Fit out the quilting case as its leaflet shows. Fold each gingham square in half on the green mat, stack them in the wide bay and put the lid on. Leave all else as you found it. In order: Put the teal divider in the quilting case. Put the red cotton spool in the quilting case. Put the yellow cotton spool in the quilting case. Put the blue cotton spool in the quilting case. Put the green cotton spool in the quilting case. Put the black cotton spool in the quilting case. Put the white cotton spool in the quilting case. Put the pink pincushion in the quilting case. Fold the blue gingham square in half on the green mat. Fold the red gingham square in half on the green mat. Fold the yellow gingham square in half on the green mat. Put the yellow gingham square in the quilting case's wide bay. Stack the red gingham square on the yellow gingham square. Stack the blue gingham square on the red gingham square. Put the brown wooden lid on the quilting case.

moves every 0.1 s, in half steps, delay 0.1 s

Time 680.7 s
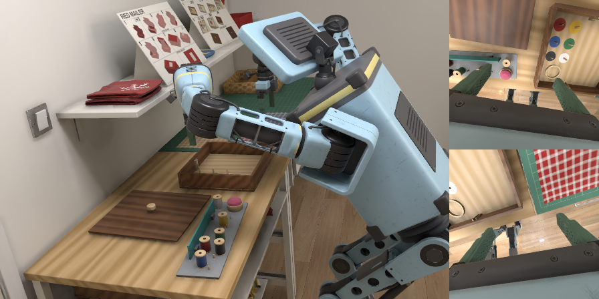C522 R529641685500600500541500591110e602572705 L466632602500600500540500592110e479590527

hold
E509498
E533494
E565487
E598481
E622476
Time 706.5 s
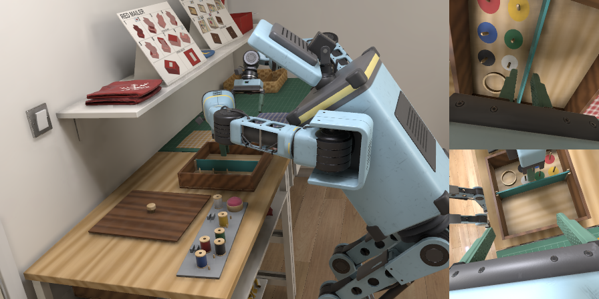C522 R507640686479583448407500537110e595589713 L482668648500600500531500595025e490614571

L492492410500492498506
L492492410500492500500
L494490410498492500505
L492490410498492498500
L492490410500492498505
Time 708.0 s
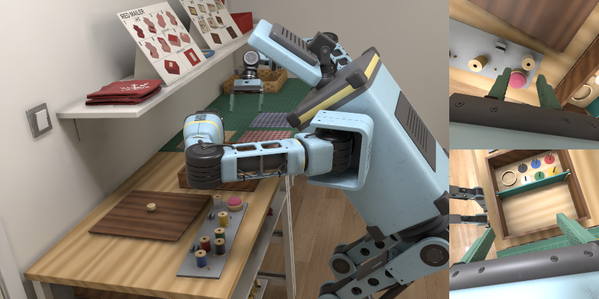C522 R507640686479583448407500537110e595589713 L474666578500600500509500600046e476614500

L485508407500492498500e534500411
L485508407500492500500
L485506409500492500500
L485508409498492500500
L485508409498494500500
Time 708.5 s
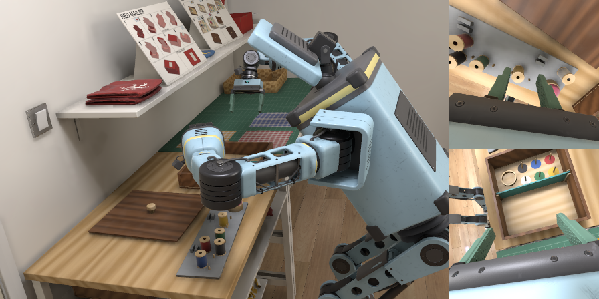C522 R507640686479583448407500537110e595588713 L470668552500600501502499600046e486616476

L485508409500494500500
L485508409500492500500
L486508411498492500500
L488506427498494500500
L492504449500494500500
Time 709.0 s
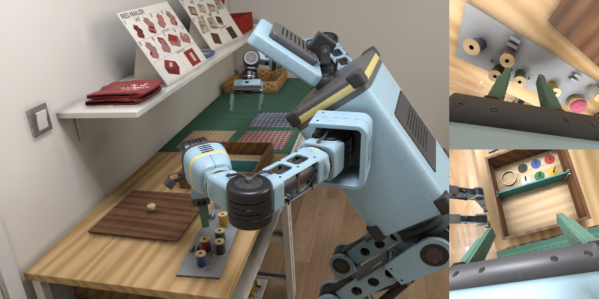C522 R507640686479583448407500537110e595588713 L467670527500600500495500600046e501619458

L496502474
hold
L500500500
hold
L500504500
L500524502
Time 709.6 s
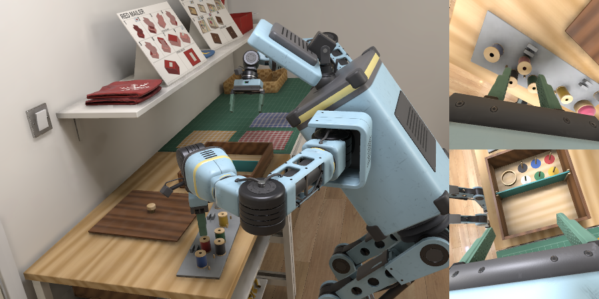C522 R507640686479583448407500537110e595588713 L466670520500600500492500600046e506619454

L499544504
L498546502
L498538500
L500532500
L500530502
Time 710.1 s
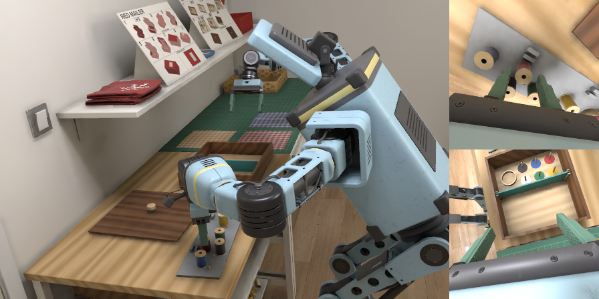C522 R507640686479583448407500537110e595588713 L465680521500600500492500600046e505621455

L500520500
hold
hold
L500498500500500500494
hold
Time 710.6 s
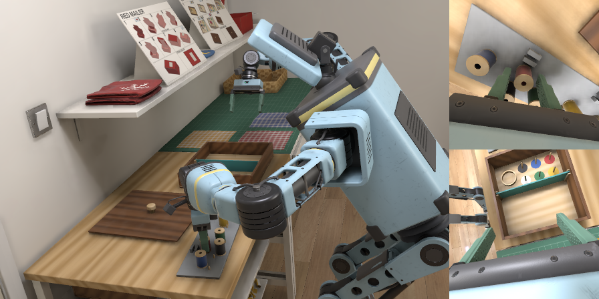C522 R507640686479583448407500537110e595588713 L465684521500600500492500600046e505622455

L500500500500500500494
hold
L500500500500500500494
hold
L500500500500500500494
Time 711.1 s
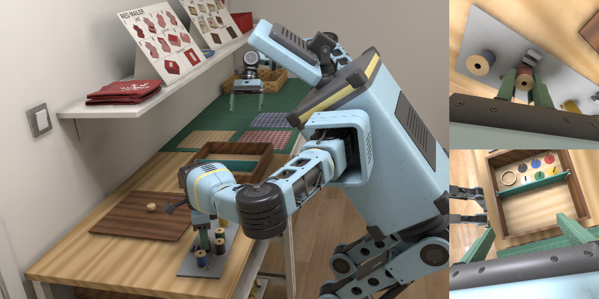C522 R507640686479583448407500537110e595588713 L465684521500600500492500600029e505622455

hold
L500500500500500500494
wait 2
L500492500
L500482500
L500478500
L500478500
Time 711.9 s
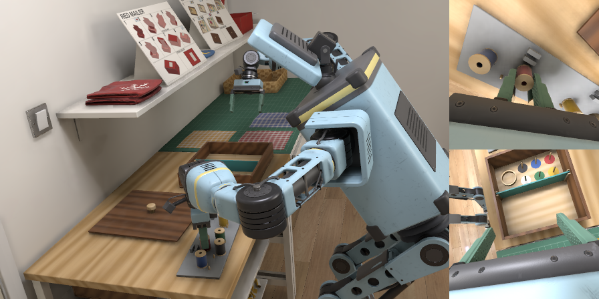C522 R507640686479583448407500537110e595588713 L465682521500600500492500600029e505621455

L500470500
L500460500
L500454500
L499456504
L498462525e478486516
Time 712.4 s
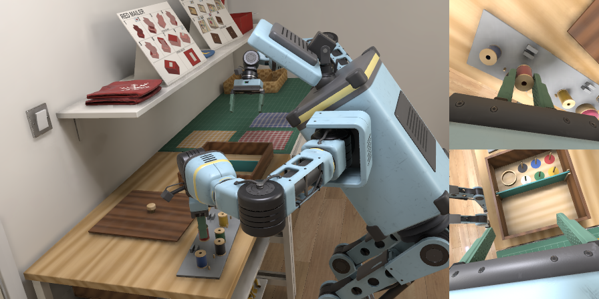C522 R507640686479583448407500537110e595588713 L465673521500600500492500600029e505620455

L495470545e464484530
L493484556500498500500e456488542
L492496562500496500500
L490500577500492500500
L490500591500490500500
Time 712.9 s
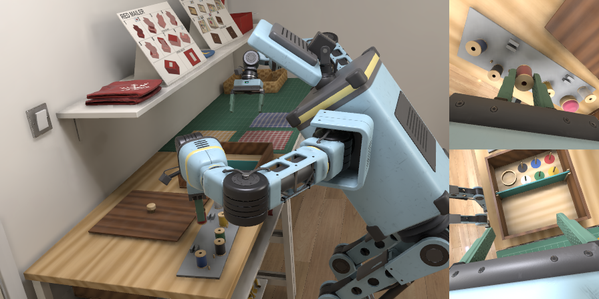C522 R507640686479583448407500537110e595589713 L464666533500600500491500600029e496617463

L490500599500490500500
L488500599500490500500e448488581
L487500597502490500500
R500500500 L488500599502490502500
L490502599500490500500
